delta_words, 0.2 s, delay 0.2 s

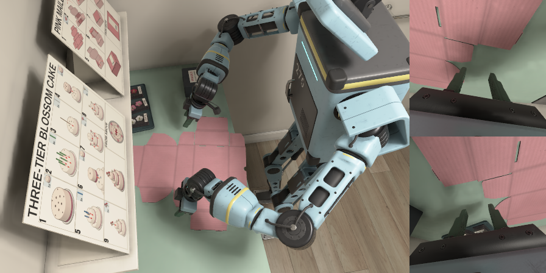R -81 1123 852, -40 92 2, -5 0 -100, 47. L -96 1121 465, -40 92 2, -5 0 -100, 52. Base. Camera 1184, 0 83 56, 100 0 0

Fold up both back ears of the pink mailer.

R down 47 near 2 tipright 4 close 47 L right 1 down 47 away 3 tipright 4 close 51 B500500500
